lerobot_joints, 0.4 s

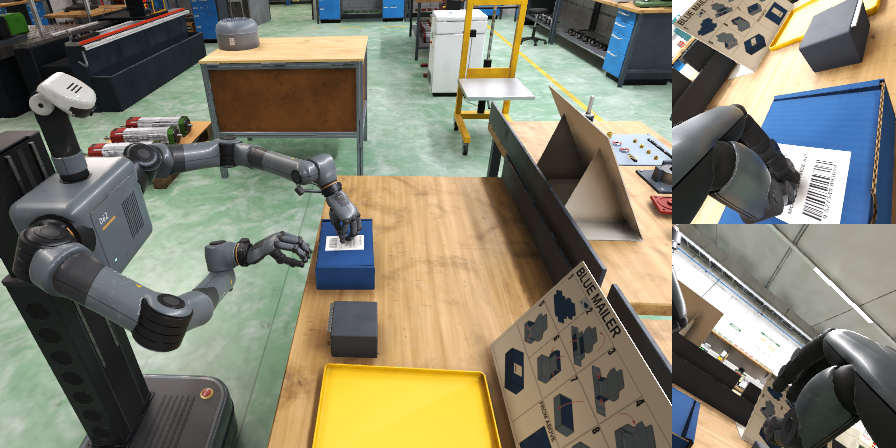R joints 68 36 -97 110 -29 -101 113, 568 22 150, 87 -5 -50, 49 -5 87, 26, tips 17 25 124, 25 68 125, 6 68 124, -14 68 121. L joints 55 62 -50 94 82 -56 -5, 664 199 94, 2 0 -100, -72 70 -1, 0, tips 15 -39 121, 24 -49 124, 6 -50 123, -13 -52 121. Torso joints 574. Base. Camera 740 -913 843, -7 84 -53, 100 6 -4
{"right_j1.pos": 67.9, "right_j2.pos": 35.6, "right_j3.pos": -97.1, "right_j4.pos": 109.9, "right_j5.pos": -29.3, "right_j6.pos": -100.7, "right_j7.pos": 113.1, "right_grip.pos": 27, "right_thumb_x.pos": 16.8, "right_thumb_y.pos": 25.2, "right_thumb_z.pos": 123.6, "right_index_x.pos": 25.4, "right_index_y.pos": 67.7, "right_index_z.pos": 124.8, "right_middle_x.pos": 5.6, "right_middle_y.pos": 67.9, "right_middle_z.pos": 124.5, "right_ring_x.pos": -14.5, "right_ring_y.pos": 67.8, "right_ring_z.pos": 120.5, "left_j1.pos": 54.8, "left_j2.pos": 61.8, "left_j3.pos": -49.9, "left_j4.pos": 94.0, "left_j5.pos": 82.3, "left_j6.pos": -55.9, "left_j7.pos": -5.4, "left_grip.pos": 0, "left_thumb_x.pos": 15.0, "left_thumb_y.pos": -38.8, "left_thumb_z.pos": 121.4, "left_index_x.pos": 23.6, "left_index_y.pos": -48.7, "left_index_z.pos": 124.3, "left_middle_x.pos": 5.6, "left_middle_y.pos": -50.2, "left_middle_z.pos": 123.5, "left_ring_x.pos": -13.0, "left_ring_y.pos": -51.7, "left_ring_z.pos": 121.0, "t1.pos": 574.1, "forward.pos": 0.0, "left.pos": 0.0, "turn_left.pos": 0.0}

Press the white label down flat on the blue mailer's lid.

{"right_j1.pos": 67.9, "right_j2.pos": 35.6, "right_j3.pos": -97.1, "right_j4.pos": 109.8, "right_j5.pos": -29.3, "right_j6.pos": -100.7, "right_j7.pos": 113.0, "right_grip.pos": 28, "right_thumb_x.pos": 16.8, "right_thumb_y.pos": 25.5, "right_thumb_z.pos": 123.6, "right_index_x.pos": 25.2, "right_index_y.pos": 67.4, "right_index_z.pos": 124.8, "right_middle_x.pos": 5.6, "right_middle_y.pos": 67.2, "right_middle_z.pos": 124.5, "right_ring_x.pos": -14.6, "right_ring_y.pos": 67.5, "right_ring_z.pos": 120.7, "left_j1.pos": 53.1, "left_j2.pos": 66.4, "left_j3.pos": -48.0, "left_j4.pos": 101.4, "left_j5.pos": 82.6, "left_j6.pos": -57.0, "left_j7.pos": -1.8, "left_grip.pos": 0, "left_thumb_x.pos": 21.1, "left_thumb_y.pos": -70.5, "left_thumb_z.pos": 105.2, "left_index_x.pos": 22.5, "left_index_y.pos": -32.3, "left_index_z.pos": 114.9, "left_middle_x.pos": 5.6, "left_middle_y.pos": -41.0, "left_middle_z.pos": 119.1, "left_ring_x.pos": -13.4, "left_ring_y.pos": -51.6, "left_ring_z.pos": 121.0, "t1.pos": 573.8, "forward.pos": -0.1, "left.pos": 0.0, "turn_left.pos": 0.0}
